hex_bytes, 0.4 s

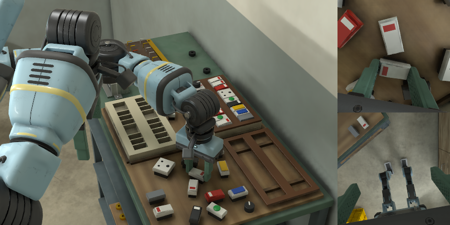R -156 575 701, 0 100 0, -7 0 -100, 110. L 63 892 918, 0 100 0, -82 0 57, 44. Base. Camera 934, -1 60 80, 100 2 0

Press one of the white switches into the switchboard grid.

8008008008008008000007FC812766800800800B18800800800
